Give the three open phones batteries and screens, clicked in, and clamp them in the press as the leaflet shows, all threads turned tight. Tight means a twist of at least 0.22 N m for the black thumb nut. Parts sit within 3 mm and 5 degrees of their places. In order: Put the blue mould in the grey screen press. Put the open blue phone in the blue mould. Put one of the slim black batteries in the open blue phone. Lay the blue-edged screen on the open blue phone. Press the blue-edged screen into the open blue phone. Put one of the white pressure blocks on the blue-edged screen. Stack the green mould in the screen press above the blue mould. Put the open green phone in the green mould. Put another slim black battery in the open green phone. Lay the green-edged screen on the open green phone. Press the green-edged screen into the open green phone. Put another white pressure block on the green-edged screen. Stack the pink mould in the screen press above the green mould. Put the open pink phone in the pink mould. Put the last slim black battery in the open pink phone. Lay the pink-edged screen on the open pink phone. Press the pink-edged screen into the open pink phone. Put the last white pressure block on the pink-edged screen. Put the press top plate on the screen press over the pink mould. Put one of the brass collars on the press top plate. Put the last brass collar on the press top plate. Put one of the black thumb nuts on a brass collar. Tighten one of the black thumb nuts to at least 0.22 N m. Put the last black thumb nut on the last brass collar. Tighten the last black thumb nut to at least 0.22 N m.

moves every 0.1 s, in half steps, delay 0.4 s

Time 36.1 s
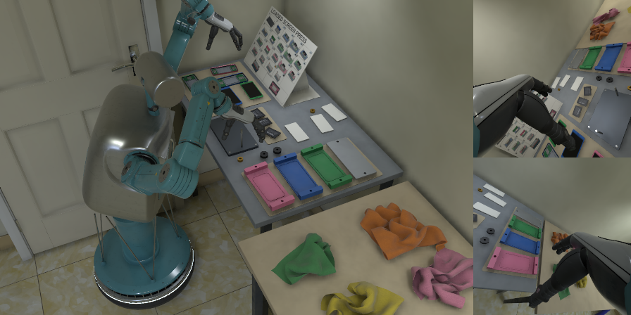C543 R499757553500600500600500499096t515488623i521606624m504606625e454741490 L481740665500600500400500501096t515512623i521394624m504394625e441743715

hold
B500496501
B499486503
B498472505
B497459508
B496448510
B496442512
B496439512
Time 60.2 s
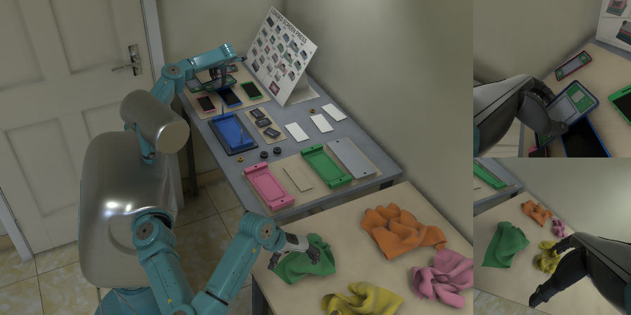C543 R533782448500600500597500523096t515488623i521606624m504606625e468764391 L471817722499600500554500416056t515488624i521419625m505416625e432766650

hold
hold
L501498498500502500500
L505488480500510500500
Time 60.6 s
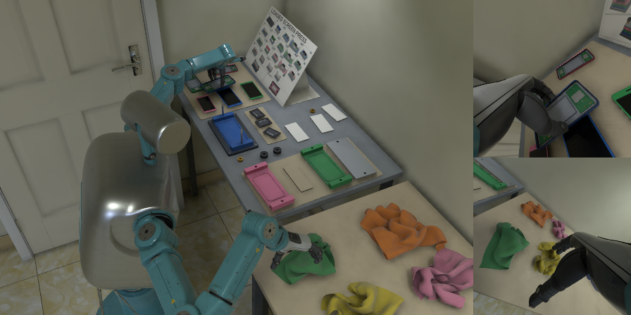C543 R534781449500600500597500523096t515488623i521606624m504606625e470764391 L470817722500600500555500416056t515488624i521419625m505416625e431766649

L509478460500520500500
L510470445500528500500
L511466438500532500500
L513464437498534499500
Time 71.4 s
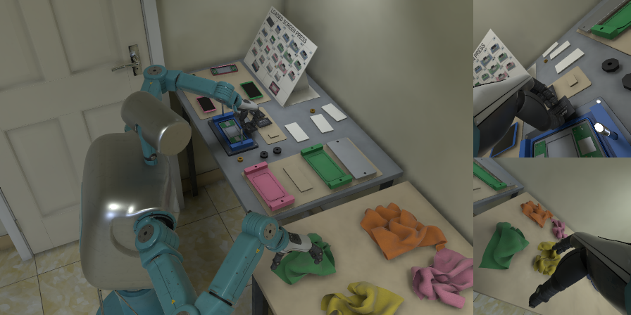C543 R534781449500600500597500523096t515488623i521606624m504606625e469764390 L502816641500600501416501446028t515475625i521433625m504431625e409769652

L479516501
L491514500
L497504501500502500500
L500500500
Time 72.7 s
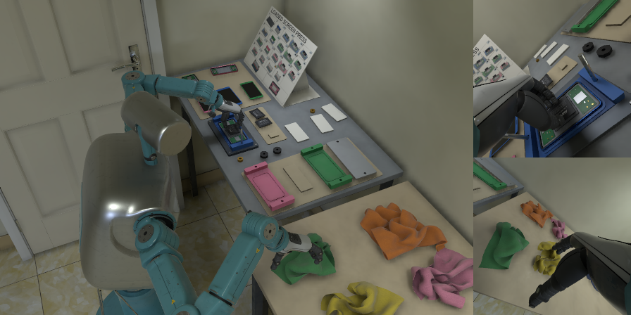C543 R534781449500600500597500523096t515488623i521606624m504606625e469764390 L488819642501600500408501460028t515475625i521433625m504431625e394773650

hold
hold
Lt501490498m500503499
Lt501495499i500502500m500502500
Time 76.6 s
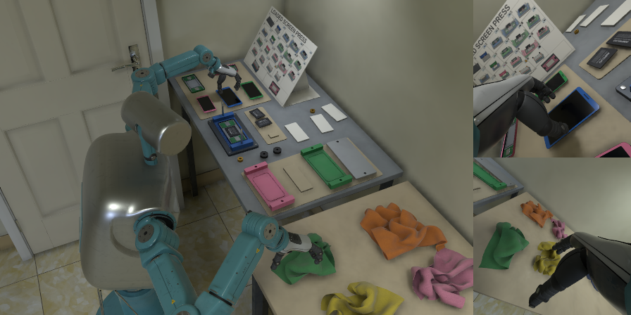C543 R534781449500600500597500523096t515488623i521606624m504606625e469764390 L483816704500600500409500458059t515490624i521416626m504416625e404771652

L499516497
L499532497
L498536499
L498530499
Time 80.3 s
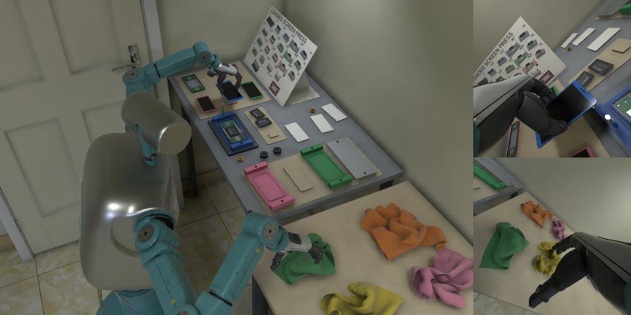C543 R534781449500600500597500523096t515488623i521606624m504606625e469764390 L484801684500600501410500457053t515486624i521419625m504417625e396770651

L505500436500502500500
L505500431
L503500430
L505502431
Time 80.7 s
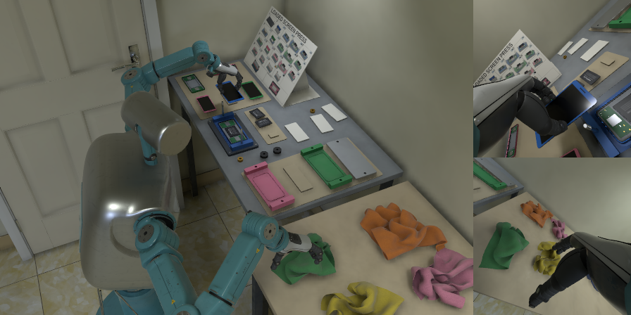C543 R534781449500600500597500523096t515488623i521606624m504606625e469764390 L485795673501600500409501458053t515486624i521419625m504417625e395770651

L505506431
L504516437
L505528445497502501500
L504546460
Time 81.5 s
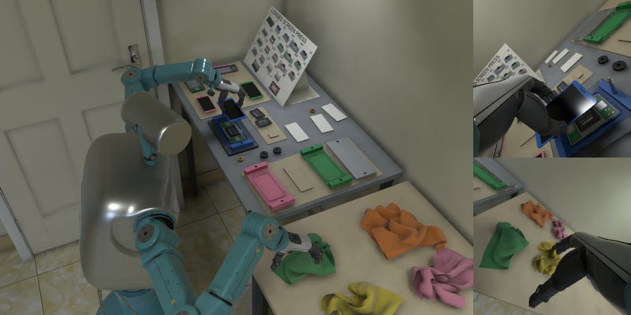C543 R534781449500600500597500523096t515488623i521606624m504606625e469764390 L487799646500600500409500459053t515486624i521419625m504417625e396770651

Re501500498 L500542496e496510498
L499524497
hold
hold
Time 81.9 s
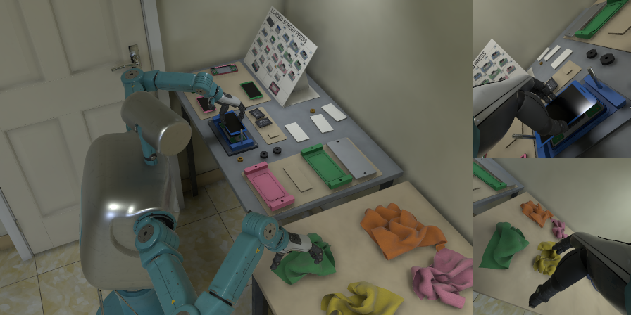C543 R534781449500600500597500523096t515488623i521606624m504606625e469764390 L488812642500600500408500460053t515486624i521419625m504417625e394771650

hold
L502504501
L502508501
L502508501
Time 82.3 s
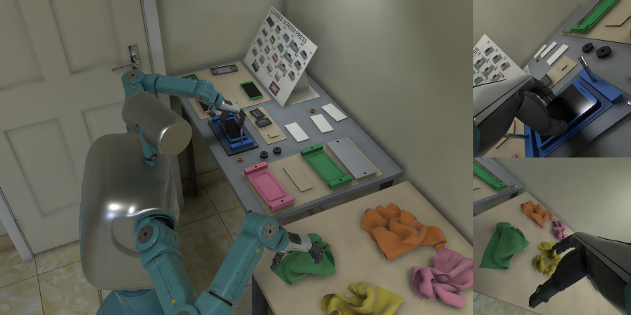C543 R534781449500600500597500523096t515488623i521606624m504606625e469764390 L488818641500600500408500460053t515486624i521419625m504417625e394772650

L500506500
L500504500
L500504500
hold
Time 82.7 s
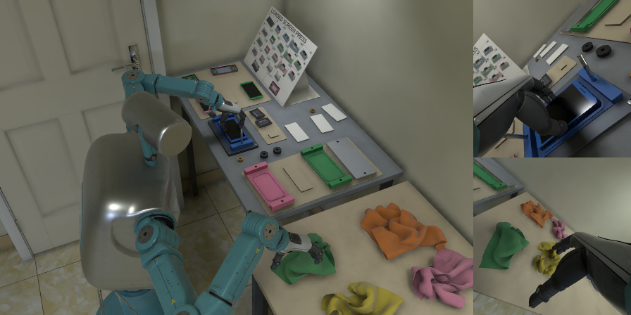C543 R534781449500600500597500523096t515488623i521606624m504606625e469764390 L488819641500600500408500460053t515486624i521419625m504417625e394772650

hold
hold
Lt501492499i499504500
Lt500497500i500501500m500502500
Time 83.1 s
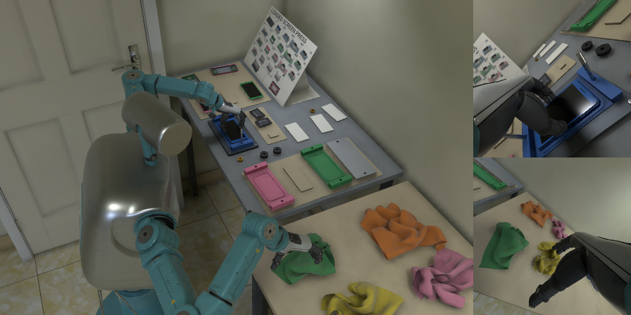C543 R534781449500600500597500523096t515488623i521606624m504606625e469764390 L488820641500600500408500460053t515486624i521419625m504417625e394772650

Lt500502500i500498500m501500500
Lt500504500i500497500
Lt500504500m500499500
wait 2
L500498500
L500494500
L500490500
L500488500
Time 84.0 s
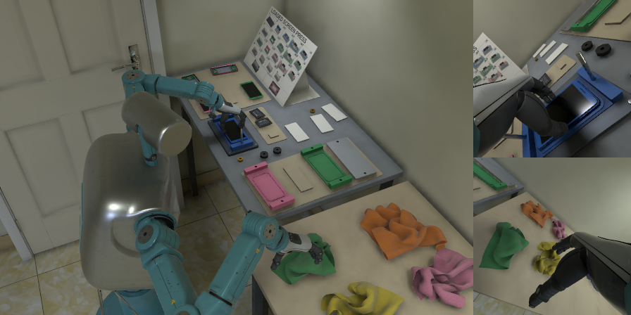C543 R534781449500600500597500523096t515488623i521606624m504606625e469764390 L488820641500600500408500460058t515490624i521417625m504416625e394772650

L500486500
L500488500
hold
L500498500
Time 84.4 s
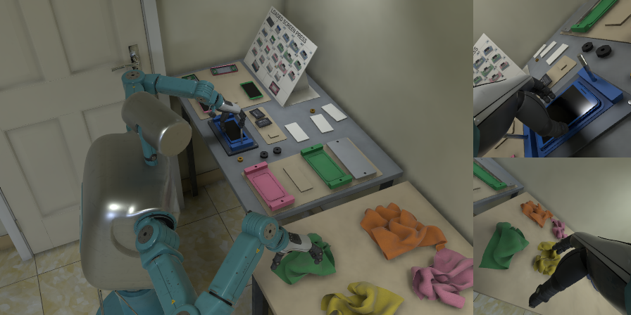C543 R534781449500600500597500523096t515488623i521606624m504606625e469764390 L488818641500600500408500460058t515490624i521417625m504416625e394772650

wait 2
L500504500t500494500i500505500m500505500
L500508500
L498510499i500505500m500505500
L497510501t500497500m500501500
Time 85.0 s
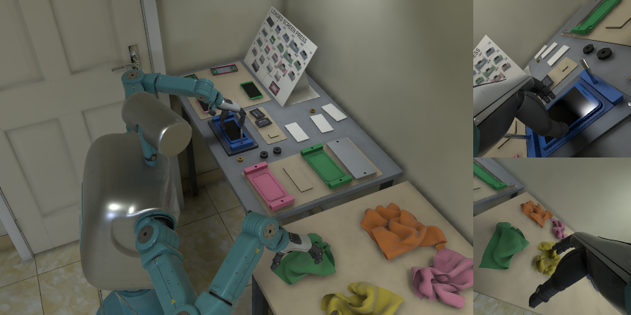C543 R534781449500600500597500523096t515488623i521606624m504606625e469764390 L488816641500600500408500460058t515490624i521417625m504416625e394772650

L497512501t501489499i500507500m500503500
L500514500t500498500i500502500m500501500
L501516498t500502500i500499500
L500516500500502500500
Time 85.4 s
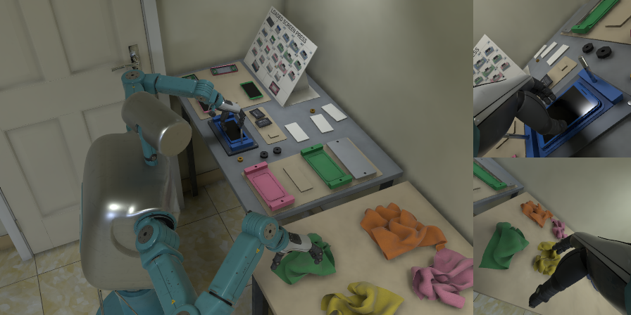C543 R534781449500600500597500523096t515488623i521606624m504606625e469764390 L488818641500600500408500460047t515484624i521422625m504421625e394772650

L500522500t500505500i500496500
L498528499t500506500i500496500
L498530499t500506501i500495501
L497530501t500506502i500495501m500499501
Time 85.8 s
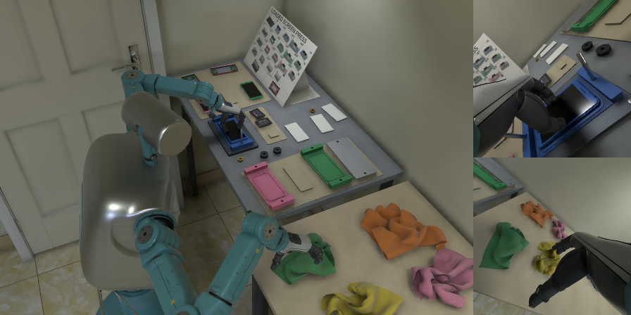C543 R534781449500600500597500523096t515488623i521606624m504606625e469764390 L488820641501600500408501460040t515480624i521426625m504423625e394772650

L497530501t501507502i500494501
L497528501
L497518501t501508501i501494500
L496504500
L496492500t501509501i501494500
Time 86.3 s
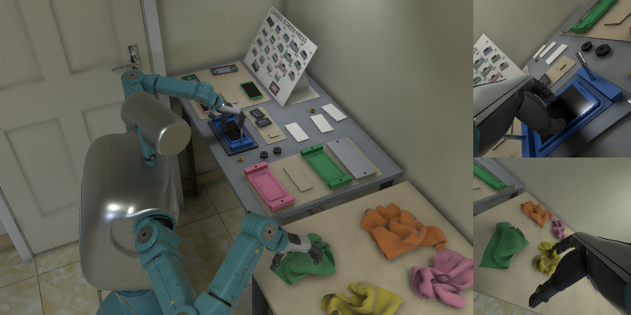C543 R533781448500600500597500523096t515488623i521606624m504606625e469764390 L488820641501600500408501461041t515481624i521425625m504423625e394772650

L497480501i500498501m500498501
L500472500t500499500i499503500m500499500
L500474500t500495500m500500499
L500484500m500501499
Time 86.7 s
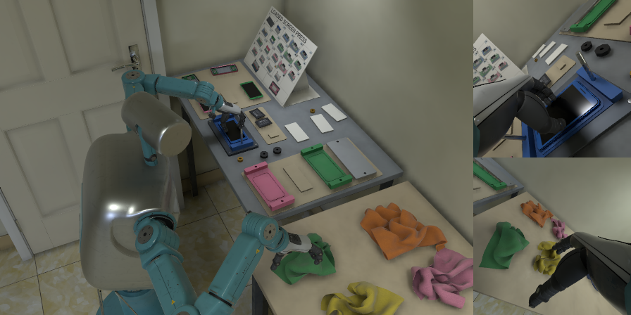C543 R534782449500600500597500523096t515488623i521606624m504606625e470764390 L488820641500600500408500461049t515486625i522420625m504423625e394772650

Li500502500m500501500
hold
hold
L524502501t499502499i500497500m500497500
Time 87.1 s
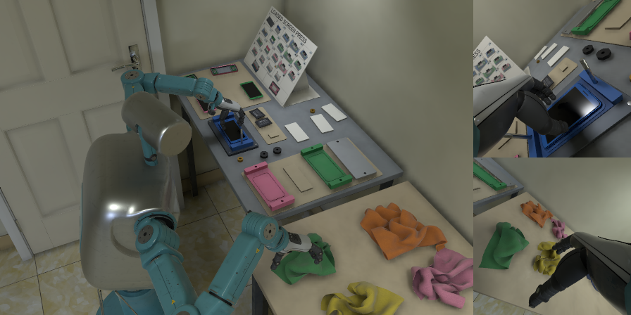C543 R534781449500600500597500523096t515488623i521606624m504606625e469764390 L487815641500600500408500461050t516487625i521421625m504422625e394772650

L551502501t499506499i500493500m500493500
L578504501500498500500m500494500
L594504500t500504500e596492510
L605504501e602488502
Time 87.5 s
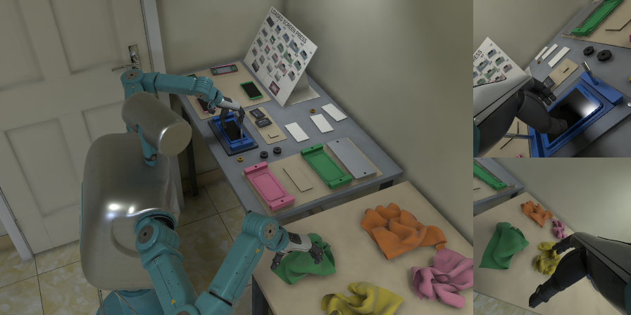C543 R534781449500600500597500523096t515488623i521606624m504606625e469764390 L488814641500600500408500461046t516484625i521423625m504423625e394771650

L609502501
L612508500
L614506501
L612504500
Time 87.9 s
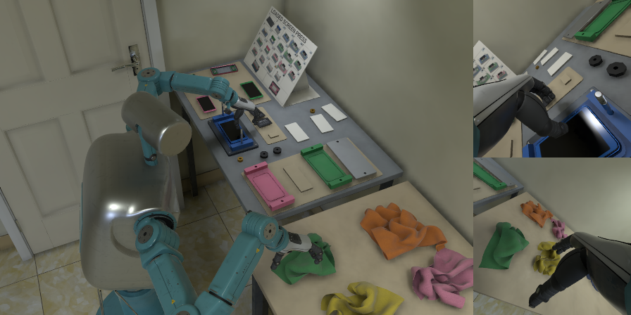C543 R534781449500600500597500523096t515488623i521606624m504606625e469764390 L508815641500600500408500460059t515490624i521416625m504416625e415770652

L609504501e602496461
L602506502e596496456
L593504502501498498500
L571504502
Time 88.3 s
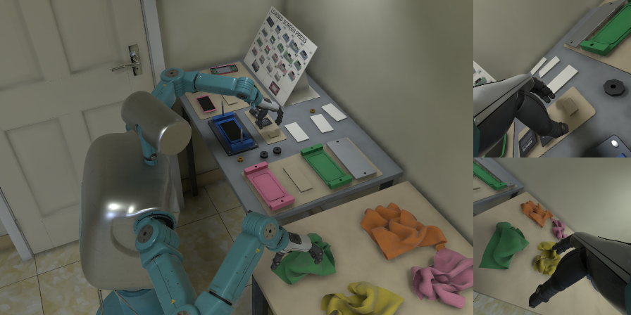C543 R534781449500600500597500523096t515488623i521606624m504606625e469763390 L531816641500600499408499460059t515490624i521416625m504416625e438770648

L551502501
L526500502
hold
hold
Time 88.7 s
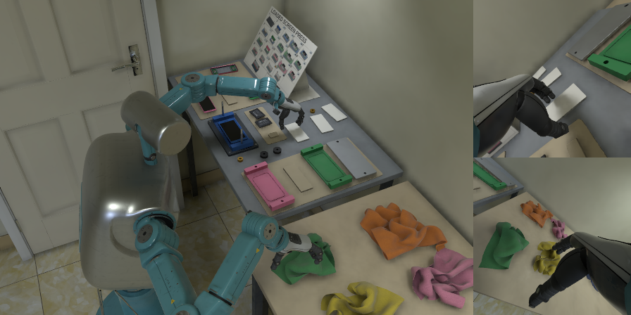C543 R534781449500600500597500523096t515488623i521606624m504606625e469763390 L549817641499600499409499459059t515490624i521416625m504416625e452770640

hold
L501514503502500501500
L500526504
L500534504
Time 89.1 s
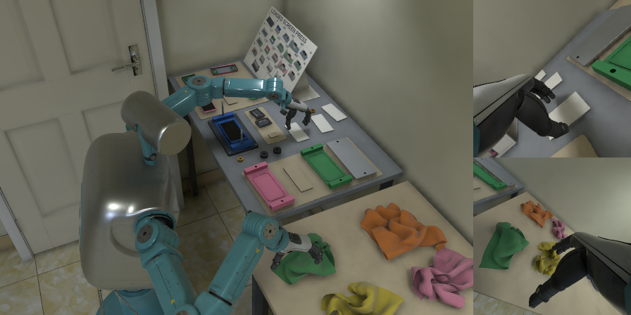C543 R534781449500600500597500523096t515488623i521606624m504606625e469763390 L554817641500600499409500459059t515490624i521416625m504416625e459770636

L498536504
L499530502
L500522500
L500512500501500498500
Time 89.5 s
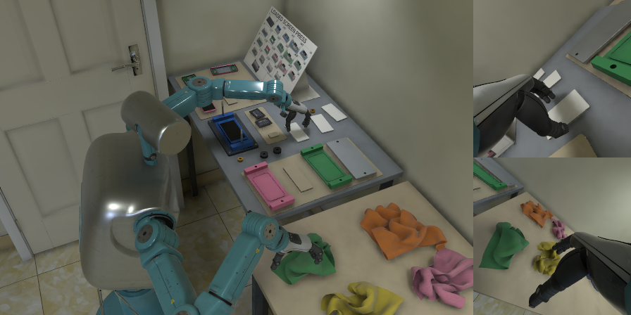C543 R534781449500600500597500523096t515488623i521606624m504606625e469763390 L554821642500600500409500459059t515490624i521416625m504416625e459771636

hold
hold
hold
Lt500494500i500505500m500505500
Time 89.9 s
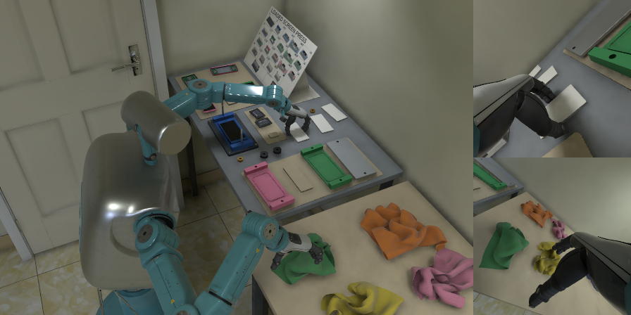C543 R534781449500600500597500523096t515488623i521606624m504606625e469763390 L554826642500600501409501459059t515490624i521416625m504417625e458774636

hold
Li500505500m500505500
Lt500495500i500504500m500504500
Lt501497500i500501500m500501500
Lt501493500i500503500m500501500
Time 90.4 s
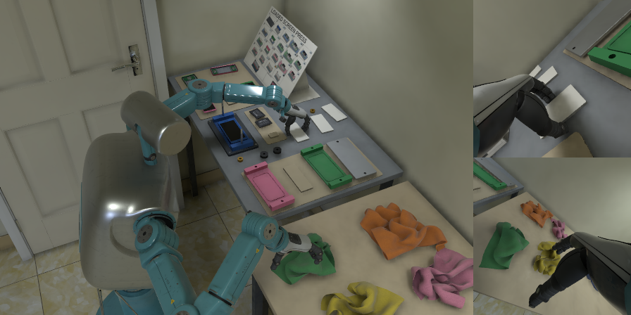C543 R534781449500600500597500523096t515488623i521606624m504606625e469763390 L554826642501600501409501459055t515489624i521419625m504418625e458774636

Lt501489499i500505499m500502499
hold
L502504501t501489499i500506499m500504499
L502500501t501489499
L500494500
L500486500
L500478500
L500474500
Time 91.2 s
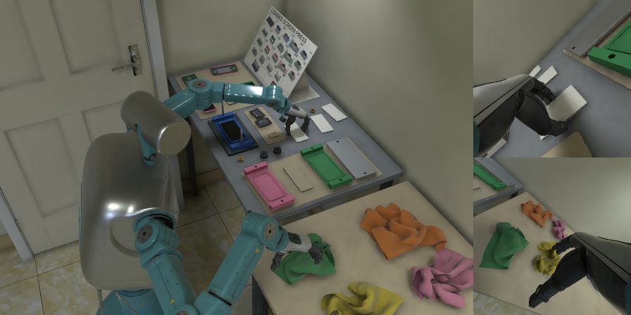C543 R534781449500600500597500523096t515488623i521606624m504606625e469763390 L554826642500600500409500459050t515487624i521422625m504422625e459774636

L500480500
L500490500
hold
hold
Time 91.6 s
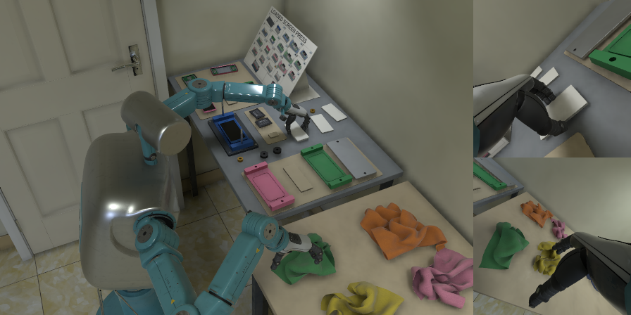C543 R534781449500600500597500523096t515488623i521606624m504606625e469763390 L554824642500600501409500459049t515487624i521422625m504422625e458773636

L479494501e481490515
L457488501e461486530
L442484500499500502500
L436486499
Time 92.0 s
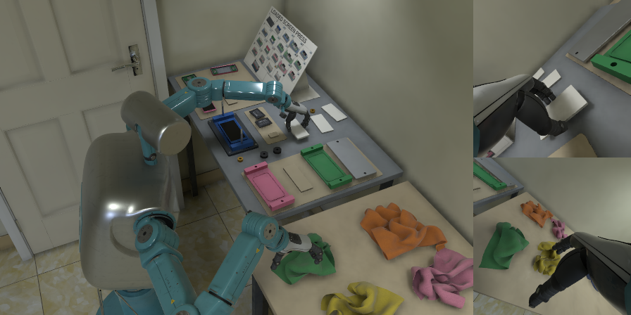C543 R534781449500600500597500523096t515488623i521606624m504606625e469763390 L554821642500600501409501459049t515487624i521422625m504422625e458772636

L434486498
L434488498
L433488500
L433490500
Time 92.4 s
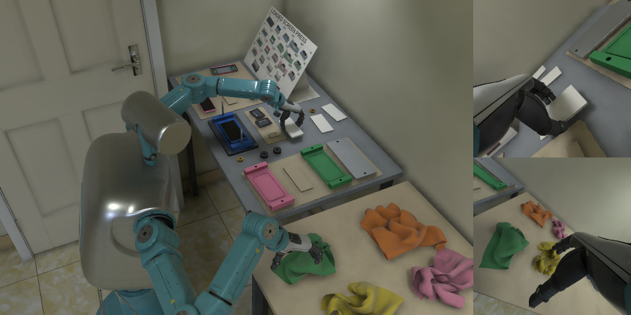C543 R534781449500600500597500523096t515488623i521606624m504606625e469763390 L546819642500600501409500459049t515487624i521422625m504422625e451770641

L431490499498500504500
L434490498
L434490498
L434490498497502501500
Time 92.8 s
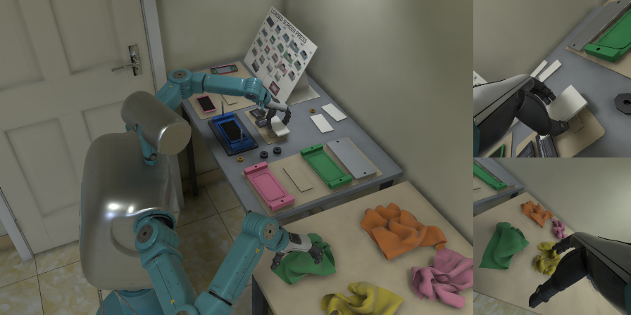C543 R534781449500600500597500523096t515488623i521606624m504606625e469763390 L532816642500600501409500459049t515487624i521422625m504422625e438770648

L431492499
L431496499
L433498500499500502500
L433502500t500489499
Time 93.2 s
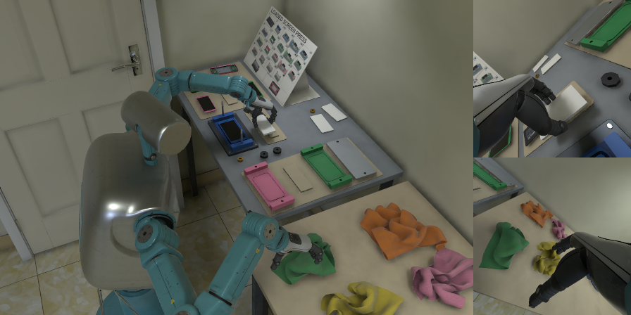C543 R534781449500600500597500523096t515488623i521606624m504606625e469763390 L518814642499600500409499459049t515487624i521422625m504422625e425770651

L433506500498500504500
L436510499
L447512498
L462510499
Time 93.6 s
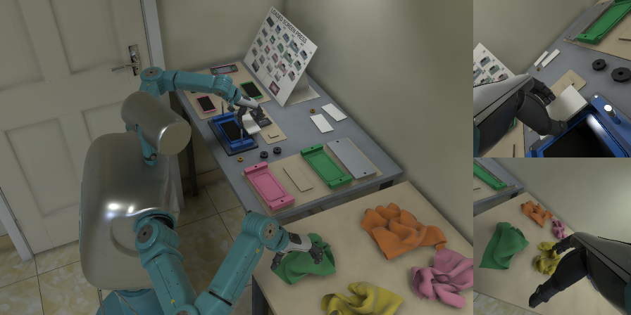C543 R534781449500600500597500523096t515488623i521606624m504606625e469763390 L503813642499600499408499460049t515487624i521422625m504422625e411770652

L480506499
hold
hold
hold
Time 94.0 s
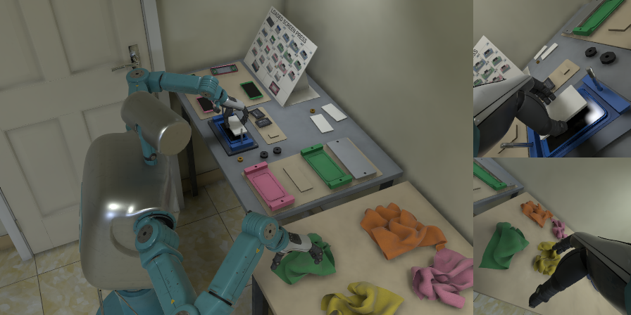C543 R534781449500600500597500523096t515488623i521606624m504606625e469763390 L490815642498600499408498460049t515487624i521422625m504422625e398771651

L500510500
L500518500501500498500
L500518500
L500514500
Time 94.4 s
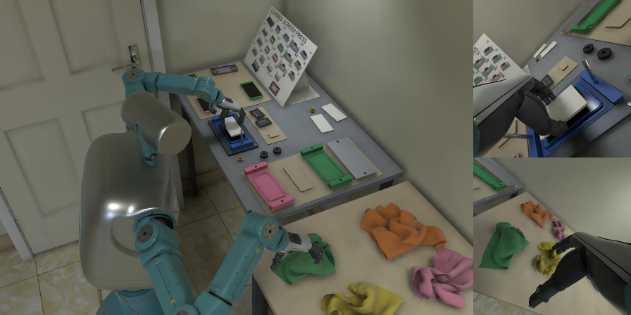C543 R534781449500600500597500523096t515488623i521606624m504606625e469763390 L488816641498600499408497460049t515487624i521422625m504422625e395771651

L499510502
L500506500
L500502500
hold
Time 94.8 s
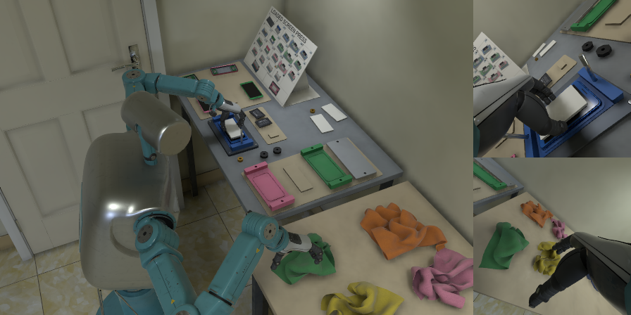C543 R534781449500600500597500523096t515488623i521606624m504606625e469763390 L488819641498600499408498460049t515487624i521422625m504422625e395771650

hold
L500502500t500495500i500503500m500502500
Lt500501500i500501500m500501500
Li500499500m500499500
Lt500501500i500498500m500498500
Lt500501500i500497500m500497500
Lt500502500i500496500m500496500
Lt500502500i500495500m500496500
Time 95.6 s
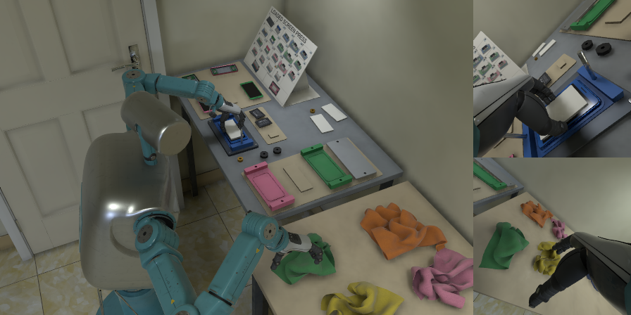C543 R534781449500600500597500523096t515488623i521606624m504606625e469763390 L488820641499600499408499460051t515488624i521422625m504422625e395771650

Li500495500m500496500
Li500496500
Li500499500m500497501
L500500500i500501500
L500496500m500497501
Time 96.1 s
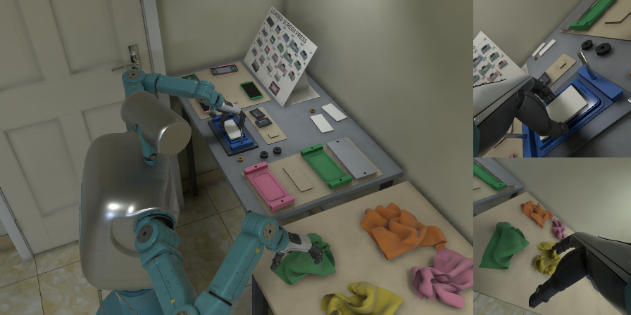C543 R534781449500600500597500523096t515488623i521606624m504606625e469763390 L488820641499600499408498460057t515491624i521418625m504418625e395771650

L502488501
L502480501m500499500
L500474500t500499500m500501500
L500472500
L500476500i500499501
